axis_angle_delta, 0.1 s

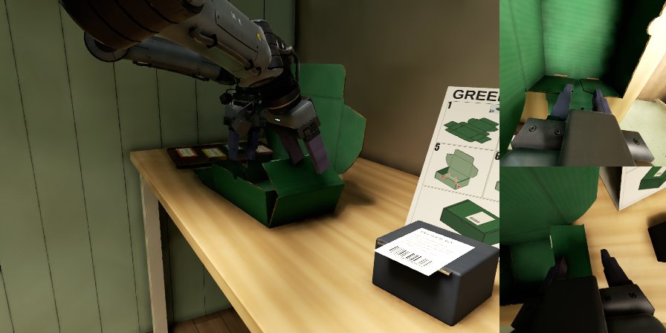R 418 -133 133, 47 4 -88, 8 -100 0, 67. L 397 127 86, -10 0 -100, -99 -4 10, 41. Base. Camera 11 -723 322, 41 87 -28, 90 -43 0

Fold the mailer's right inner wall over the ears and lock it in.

right position: -0.3 2.8 -0.8; rotation: 0.67 -0.44 0.60 0.1; gripper: 6.8
left position: -0.1 0.0 -0.6; rotation: -0.22 0.98 -0.01 0.3; gripper: 4.2
base: 0.0 0.0 0.0
